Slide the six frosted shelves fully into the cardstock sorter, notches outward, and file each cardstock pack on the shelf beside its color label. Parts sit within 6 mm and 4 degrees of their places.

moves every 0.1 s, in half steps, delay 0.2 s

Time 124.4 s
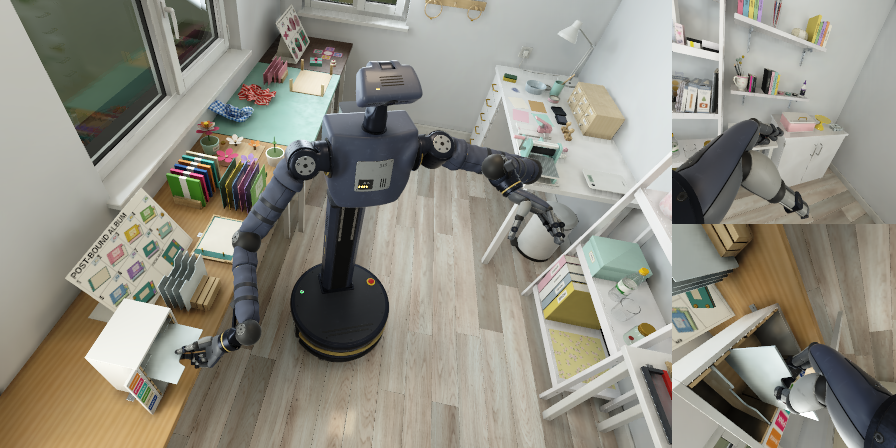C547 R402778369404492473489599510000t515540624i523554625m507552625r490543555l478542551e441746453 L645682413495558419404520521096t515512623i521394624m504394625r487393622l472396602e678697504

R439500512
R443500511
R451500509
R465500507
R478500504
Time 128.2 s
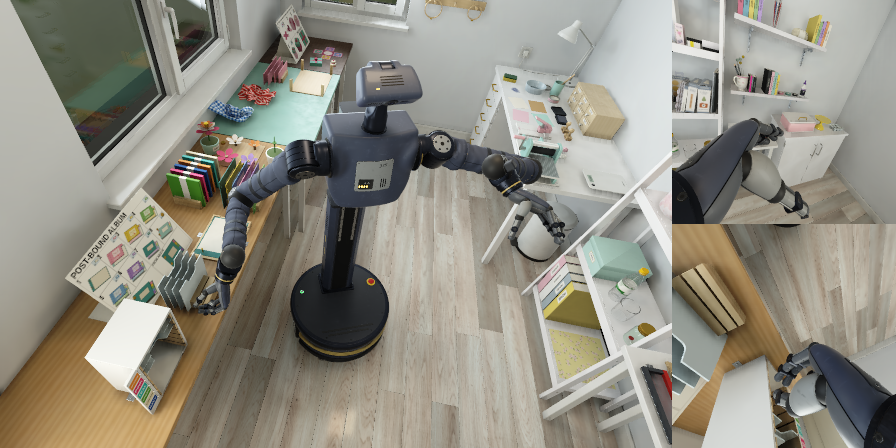C547 R410775410420547462555582485009t515535624i524559625m507559625r490540566l479539560e432744507 L645682414495558419404520521096t515512623i521394624m504394625r487393622l472396602e678697504

R467480572493502463500e519490557
R464482566497502462500e512488542
R463486560499502462500
R464490554499502462500
R465494550501502461500
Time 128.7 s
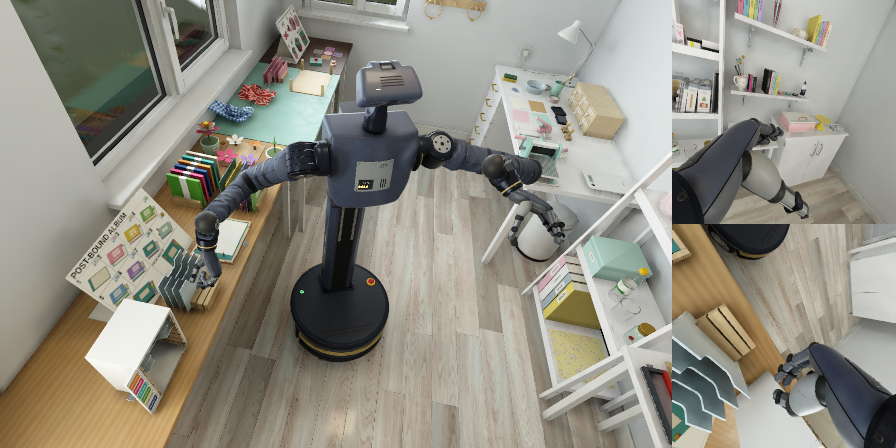C547 R403771427438567459578559480009t515535624i524559625m507559625r490540566l479539560e435742521 L645682414495558419404520520096t515512623i521394624m504394625r487393622l472396602e678697503

R466502543501500461500
R468508537503500461500
R473516528503500465500
R479522520503498471500
R487526515502498477500
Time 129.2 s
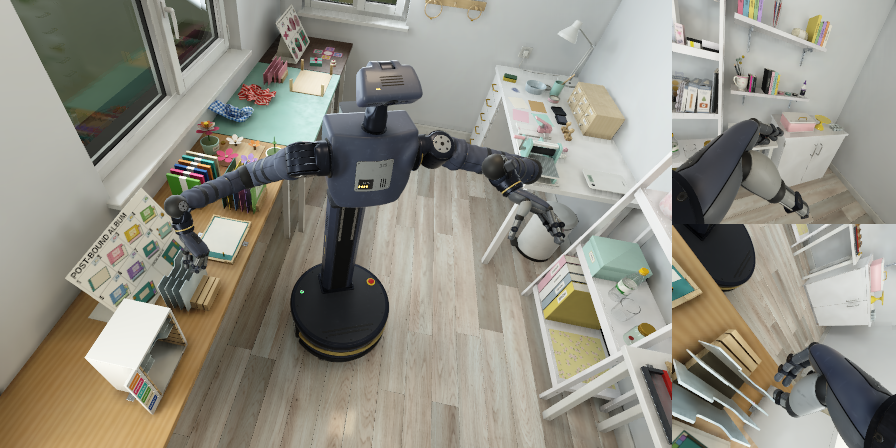C547 R395771440466585459594527479009t515535624i524559625m507559625r490540566l479539560e433738522 L645682414495558419404520521096t515512623i521394624m504394625r487393622l472396602e678697504

R493526507501500485500
R498522502500500492500
R500516502
R500510500
hold
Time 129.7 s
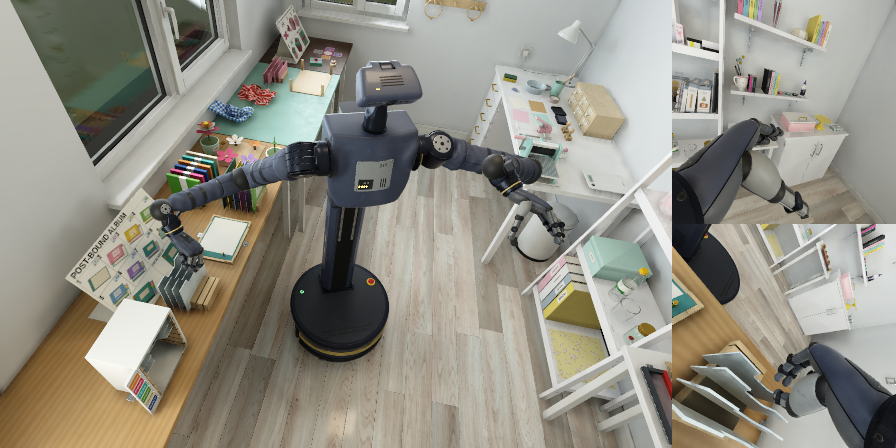C547 R393778443484590460598509481009t515535624i524559625m507559625r490540566l479539560e430738518 L645682413495558419404520520096t515512623i521394624m504394625r487393622l472396602e678697503

hold
hold
R500516502
R500532502502498498500
R500542500
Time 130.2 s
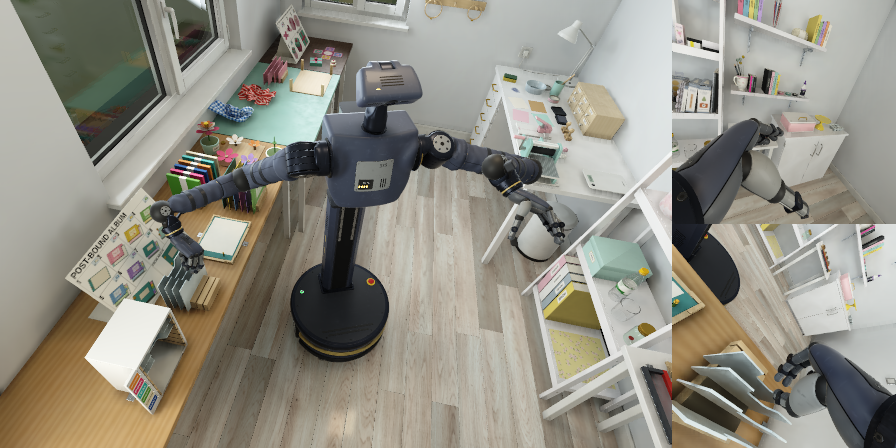C547 R392779443483590460598509481009t515535624i524559625m507559625r490540566l479539560e430738518 L645682413495558419404520520096t515512623i521394624m504394625r487393622l472396602e678697503

R500544498500500500500
R500542500
R500534502
R500518502
R500506500
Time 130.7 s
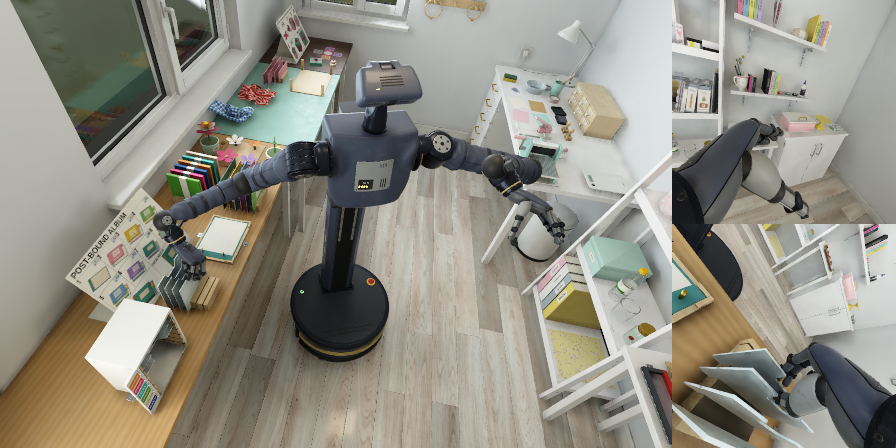C547 R392790444484590460598508481009t515535624i524559625m507559625r490540566l479539560e432741516 L645682413495558419404520521096t515512623i521394624m504394625r487393622l472396602e678697503

hold
Rt500499501
Rt500502501i500497501m500496501
Rt500504500m500495500
Rt500505500i500495500m500495500
Rt500505500i499493500m500494500
Rt500505500m500495500
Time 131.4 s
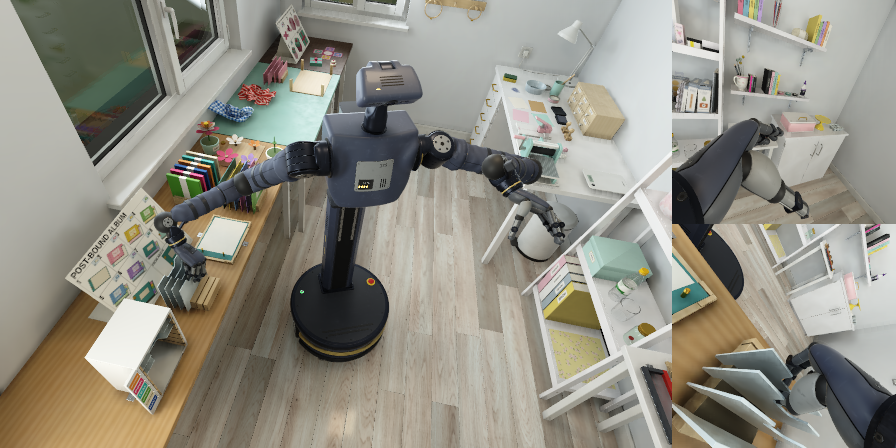C547 R392792444484590460598509481006t515536625i524557626m507557626r490540566l479539560e432741516 L645682413495558419404520520096t515512623i521394624m504394625r487393622l472396602e678697503

Rt501504499i499498499m499498499
Rt502510496i499497497m499498497r500501498l500501498
Rt502512495m499498497r500500497l501500497
R500498500t502513496i499495498m500495498
R500484500i498492497m500493498r500500497l501501497
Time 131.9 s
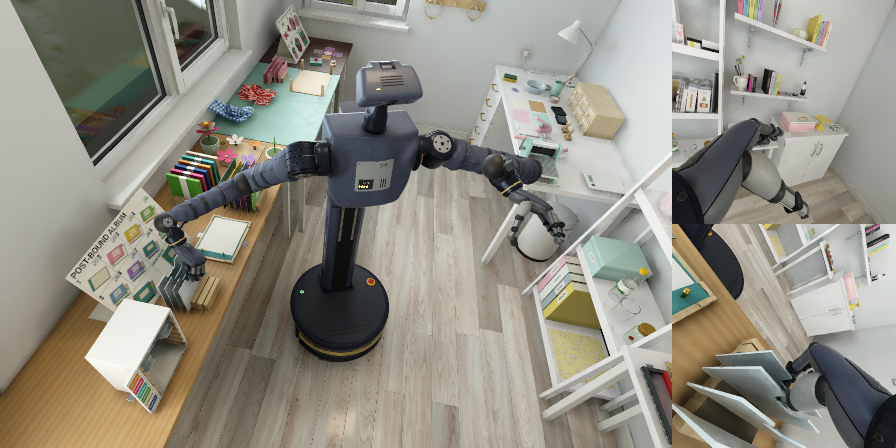C547 R393792444484590460598509481000t515538625i524553627m506553625r490540566l479539559e432741516 L645682413495558419404520520096t515512623i521394624m504394625r487393622l472396602e678697503

R500468500t501511497r500500497l501500498
R500452500i498492497l500500498
R500446500t501513496r500500497l500500498
R500452500t501515495l500500498
R500464500t501516494i498492497m499493496r500501497l500501498
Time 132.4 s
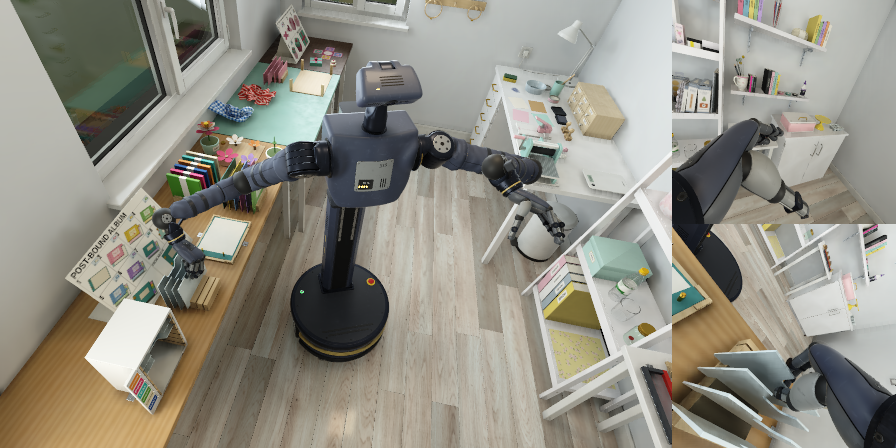C547 R392786444484590460598509481000t515539625i524553626m507552626r490540561l479539555e431740517 L645682413495558419404520520096t515512623i521394624m504394625r487393622l472396602e678697503

R500482500t502517494i498491497m499492496l500501498
hold
Rr499501498l500501499
Rl500501499
R502496500
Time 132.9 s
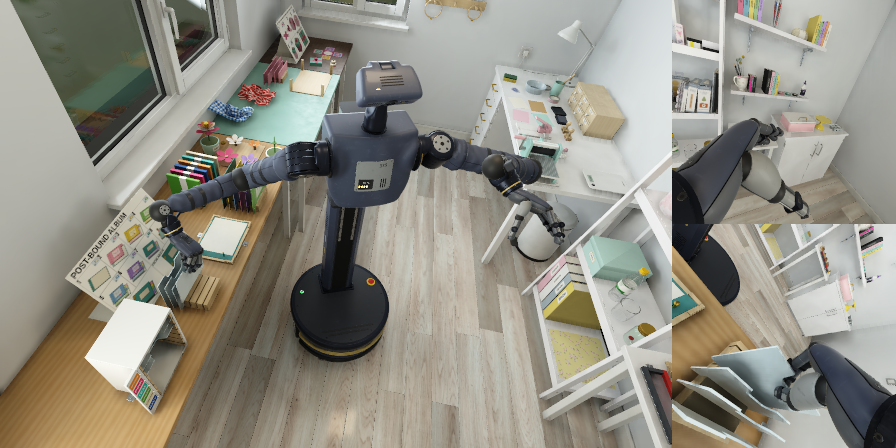C547 R392778444484590460598509481000t515540625i524553626m507553626r491541557l479541552e430738518 L645682413495558419404520520096t515512623i521394624m504394625r487393622l472396602e678697503

R511484494501500506500r500502499
R522470486501500514500
R537464472501500524500
R554466461502500530500
R564474451503498534500
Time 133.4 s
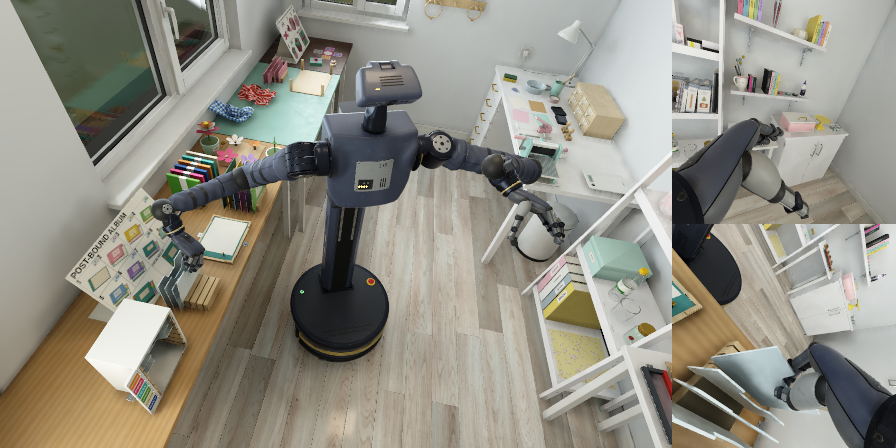C547 R395774441478589460597516481000t515540625i524553626m507553626r490543556l478542551e431738520 L645682413495558419404520520096t515512623i521394624m504394625r487393622l472396602e678697503

R569482446503498536500
R570494440503498536500
R573504435503498536500
R572514431503498536500e485510452
R572522429503498536500e481512434
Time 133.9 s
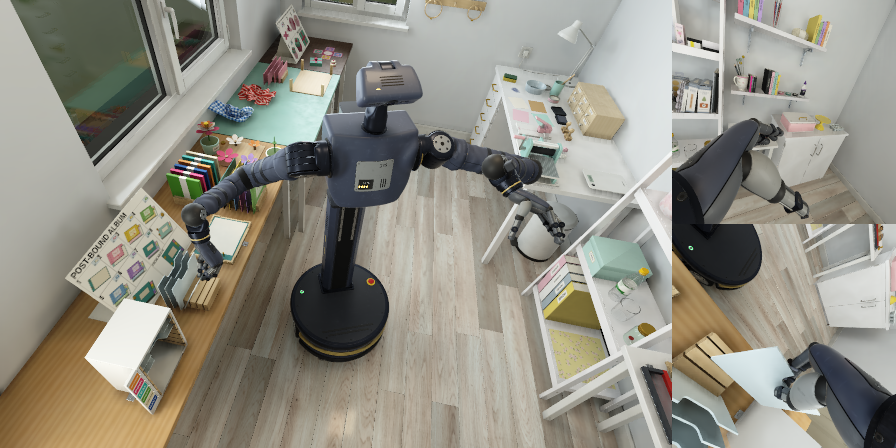C547 R412769427450578463587547483000t515540625i524553626m507553626r490543556l478542551e430738517 L645682414495558419404520520096t515512623i521394624m504394625r487393622l472396602e678697503

R569532424505498536500e477510415
R562538421505498536500e478508398
R552542419507498537500e490514386
R542544421509500537500e507520380
R532542421509500535500e523524386
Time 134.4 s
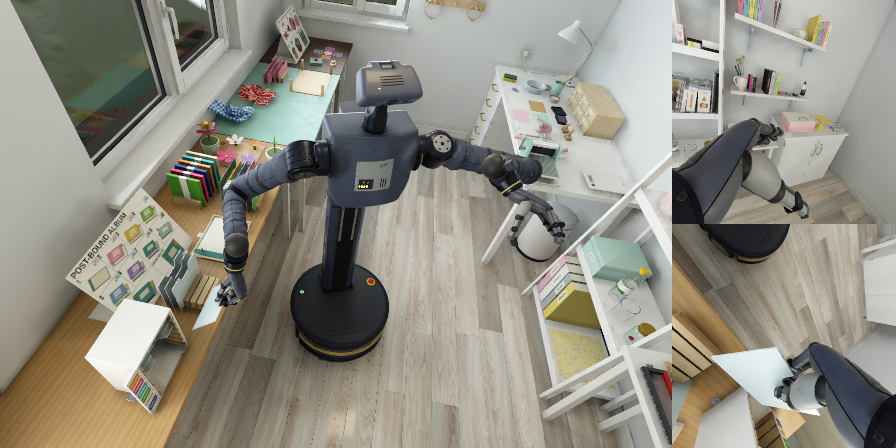C547 R428775409429561465568572487000t515540625i524553626m507553626r490543556l478542551e426741500 L645682414495558419404520520096t515512623i521394624m504394625r487393622l472396602e678697503

R522540422509500535500e537526397
R510536425511500535500e547524405
R502530428511500535500
R493524432511502535500
R484518436511502535500t501516494
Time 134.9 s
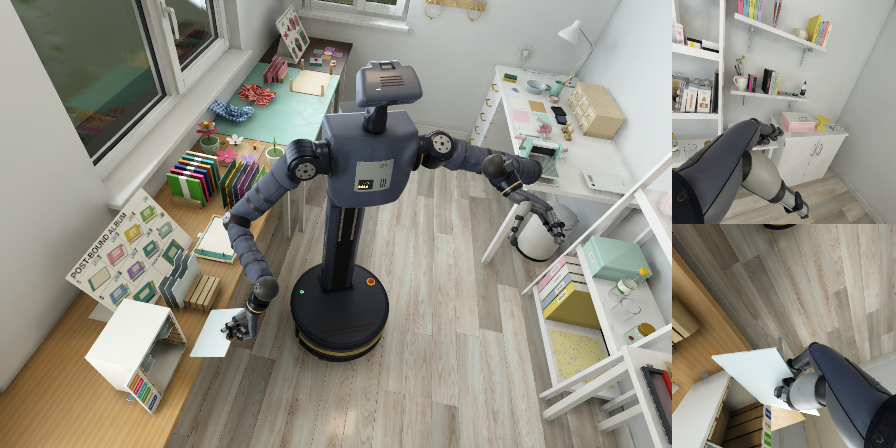C547 R434785388412536470540592493000t515540625i524553626m507553626r490543556l478542551e433747470 L645682413495558419404520520096t515512623i521394624m504394625r487393622l472396602e678697503

R476512441511502535500
R471506446508502533500
R469502457508502529500
R470498469507502523500
R474498481505502515500
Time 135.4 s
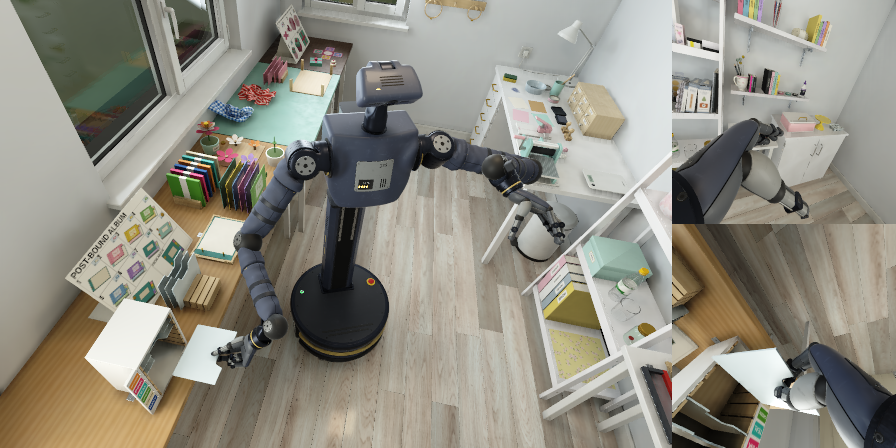C547 R428787370403507475507600501000t515540625i524553626m507553626r490543556l478542551e445748450 L645682413495558419404520520096t515512623i521394624m504394625r487393622l472396602e678697503

R480498490504500509500
R487500496
R490502500
R494500499500500500500
R498500500
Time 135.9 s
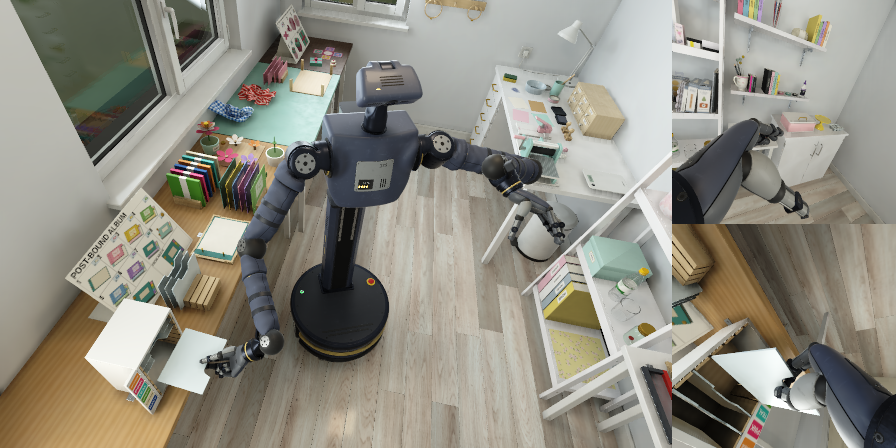C547 R422786365403495476493600505000t515540625i524553626m507553626r490543556l478542551e448746444 L645682413495558419404520520096t515512623i521394624m504394625r487393622l472396602e678697504

hold
hold
R496500503497496496500
R493500505493492495500
R489500506493492495500
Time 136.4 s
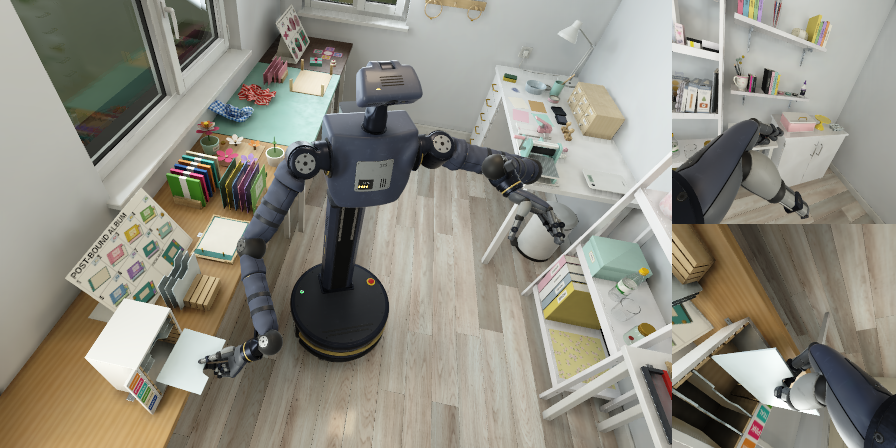C547 R421786365403495476493600505000t515540625i524553626m507553626r490543556l478542551e448746444 L645682413495558419404520520096t515512623i521394624m504394625r487393622l472396602e678697504

R491500504
R490498502
R492498502
hold
hold
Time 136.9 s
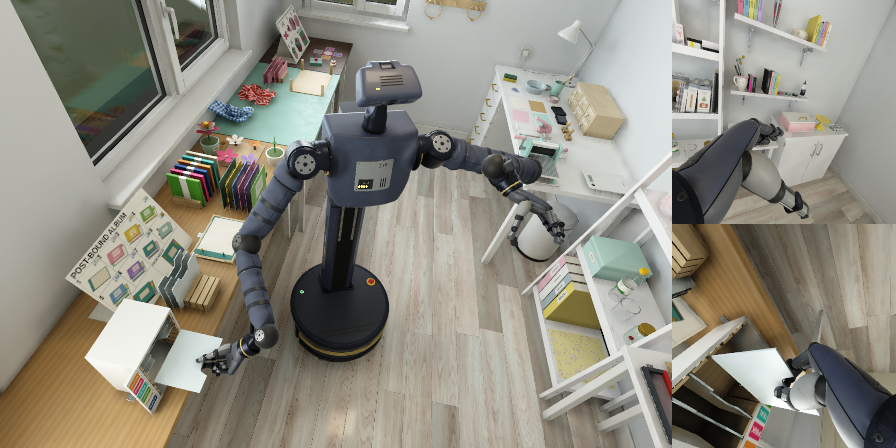C547 R419786366404497472497600501000t515540625i524553626m507553626r490543556l478542551e444745448 L645682414495558419404520520096t515512623i521394624m504394625r487393622l472396602e678697504

hold
R498500502
R494498501
R490498502
R488500502
R489500504
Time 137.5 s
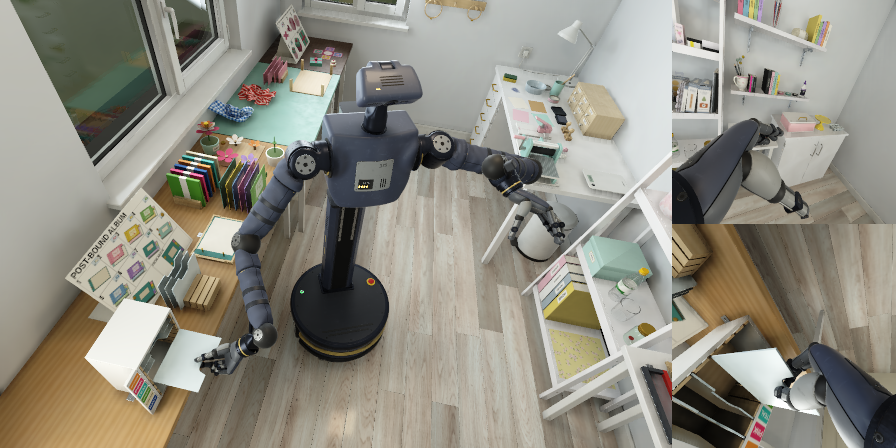C547 R418786366404497472496600501000t514540625i524553626m507553626r490543556l478542551e443745448 L645682413495558419404520520096t515512623i521394624m504394625r487393622l472396602e678697504

R488498502
R488498502
R488500502
R492500502
hold
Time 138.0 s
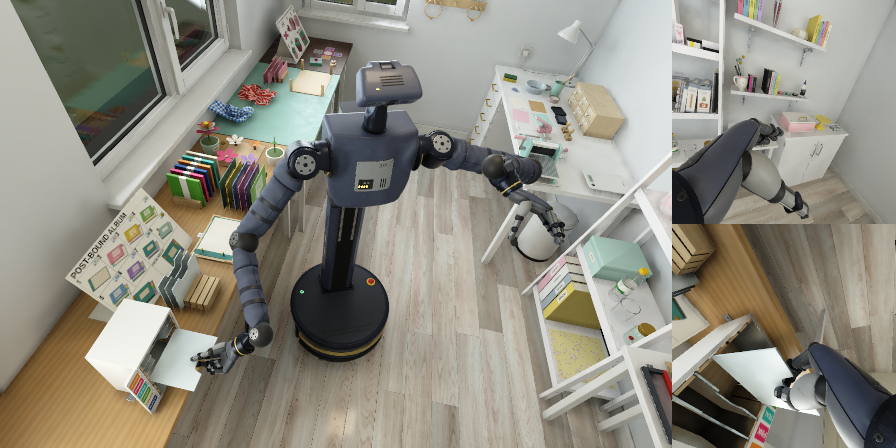C547 R415786367404497472496600501000t515540625i524553626m507553626r490543556l478542551e441744449 L645682413495558419404520520096t515512623i521394624m504394625r487393622l472396602e678697504

hold
hold
R480498504500498500500
R459500508
R443500511
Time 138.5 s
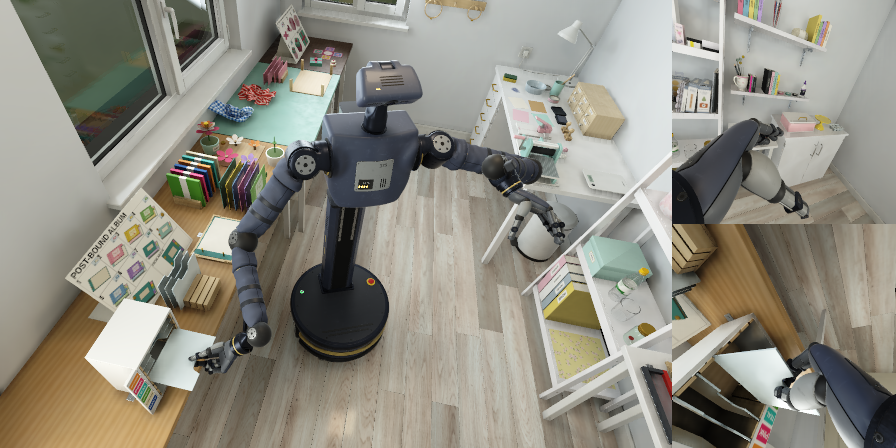C547 R413786367404497472497600501000t514540625i524553626m507553626r490543556l478542551e440744450 L645682413495558419404520520096t515512623i521394624m504394625r487393622l472396602e678697504

R439500512
R439498512
R441500511
R441500511500500498500
R441500511
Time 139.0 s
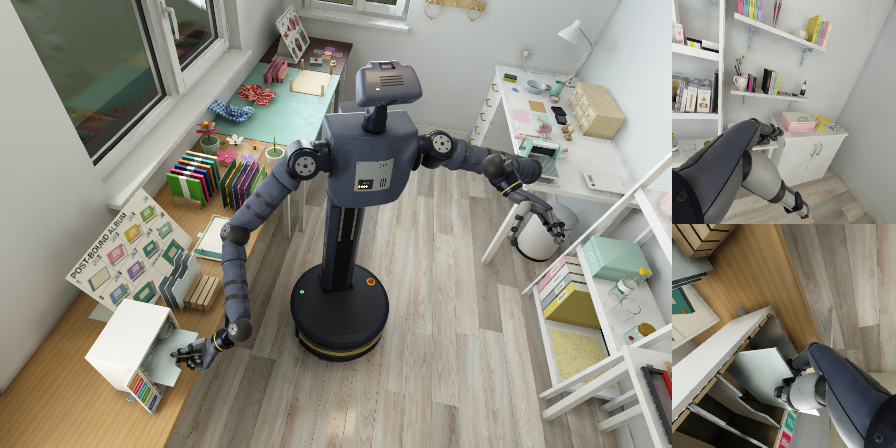C547 R398786370404497471496600501000t515540625i524553626m507553626r490543556l478542551e434741453 L645682413495558419404520521096t515512623i521394624m504394625r487393622l472396602e678697504

R443500511
R451500509
R465500507t500512496i499494498m499494497
R476500505
hold
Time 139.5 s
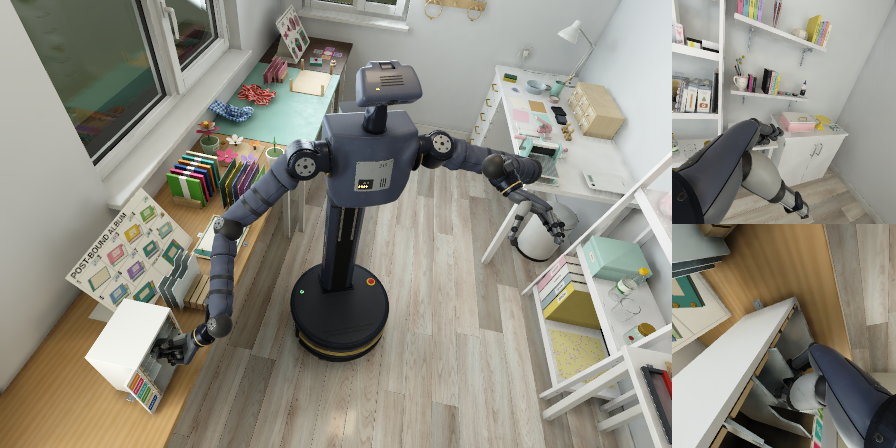C547 R383786373404498471497600501000t514540625i524553626m506553626r490543556l478542551e428736456 L645682413495558419404520520096t515512623i521394624m504394625r487393622l472396602e678697504

hold
Rt500514495
Rt500513496
Rt500510496i499496498m500496498
Rt500503499i500499499m500498499
Rt500499500i500501500m500501500
Rt500498500i500502500m500502500
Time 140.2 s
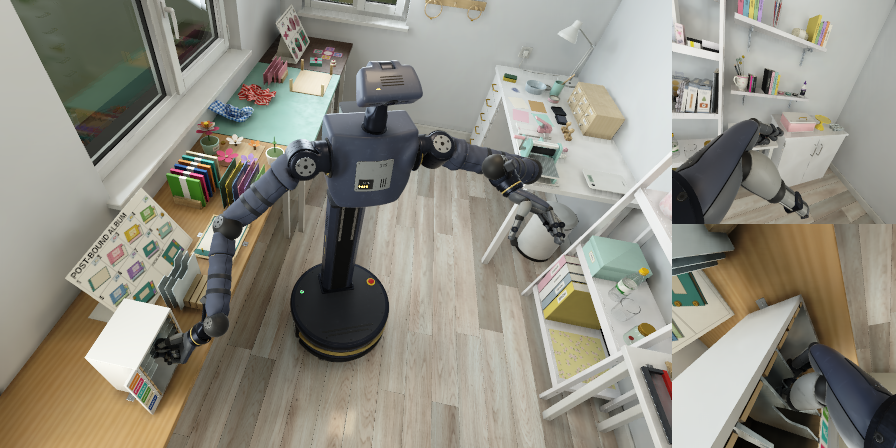C547 R382786373404498471497600501000t514539625i524553626m506553626r490543556l478542551e428736456 L645682413495558419404520520096t515512623i521394624m504394625r487393622l472396602e678697504

Rt500497500i500503500m500504500
Rt500496500i500504500m500505500
R498498500t501495500i499506500m500505500r500498504l500498504
Ri499504500l500499503
Rt502496500r500498507l501498506
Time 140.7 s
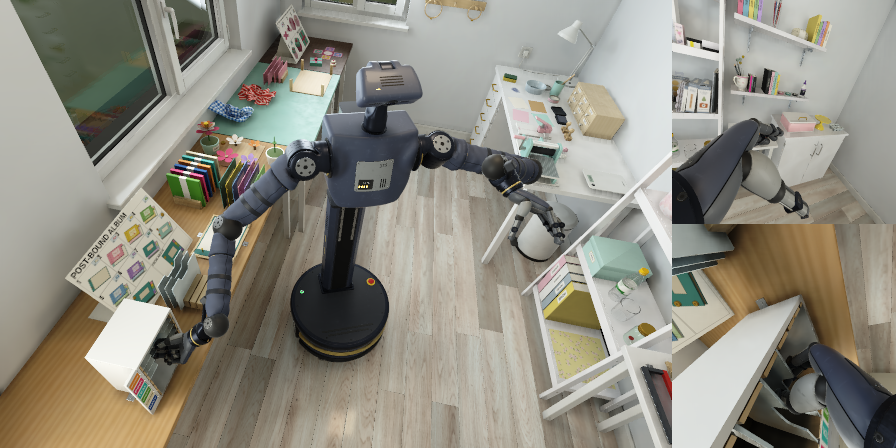C547 R382787373404497472497600501008t514535625i524558626m506558626r490543556l478541552e428736456 L645682413495558419404520520096t515512623i521394624m504394625r487393622l472396602e678697504

Rt502497500r500500504
Rt502497499r500500504l500500503
Rr500500502l500500502
R502498500i500499500r500500502l500500502
R520498496t501499500r500500502
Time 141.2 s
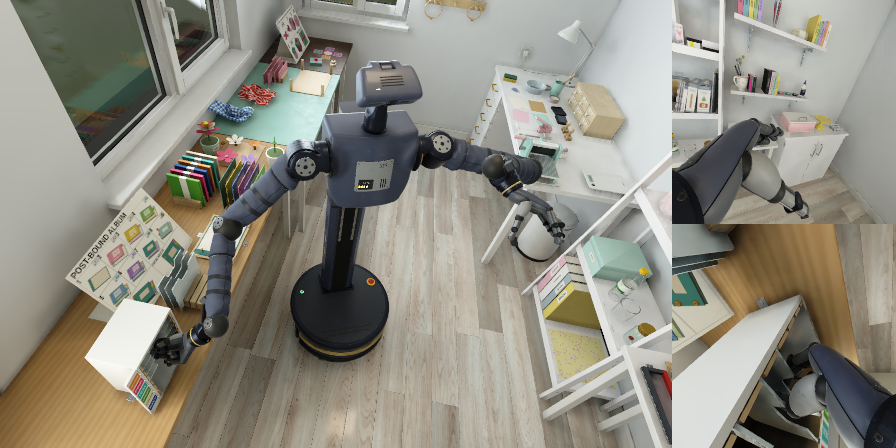C547 R382787373404497472497600501012t515533624i524560626m506560626r490541563l478540557e428736456 L645682413495558419404520520096t515512623i521394624m504394625r487393622l472396602e678697504

R542500494
R557500491t500502501r500499501
R561500490t499503501
R557496497499500496500
R546488507498500490500
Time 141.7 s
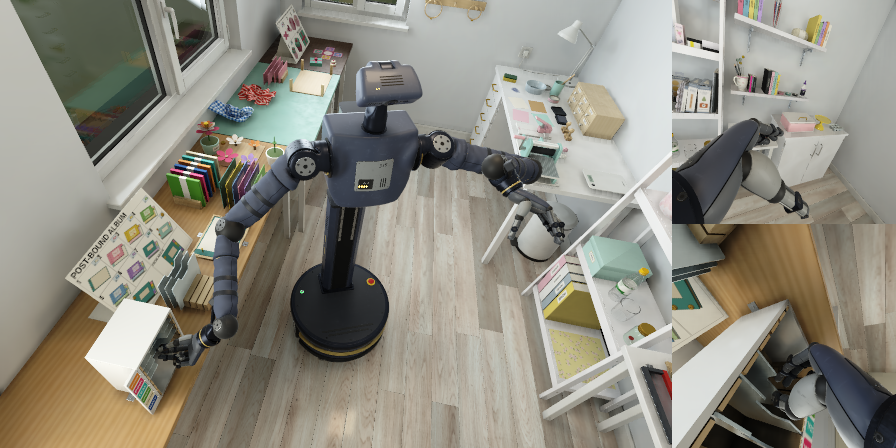C547 R393786371404498471497600501012t516533624i524559626m506560626r490540566l478539559e431739455 L645682413495558419404520520096t515512623i521394624m504394625r487393622l472396602e678697503

R539478523496502480500
R538470539495502473500
R534462550492502469500
R527458558493502465500e455470562
R520458561493502463500
